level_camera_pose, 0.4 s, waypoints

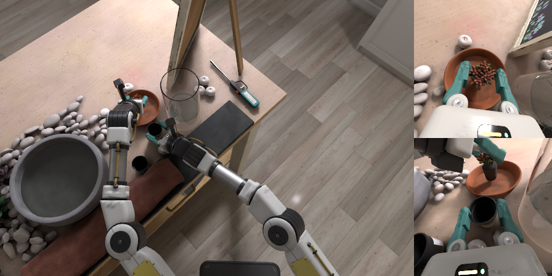R -171 901 416, -71 36 61, 65 0 76, 46. L -240 866 515, 1 66 75, 100 0 -1, 44. Camera 944, 0 92 40, 100 0 0
R457725354429536561565500576046 L440716379501566575600500499044

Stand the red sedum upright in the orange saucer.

R457725354429536561565500576037 L440719379501566575600500499034
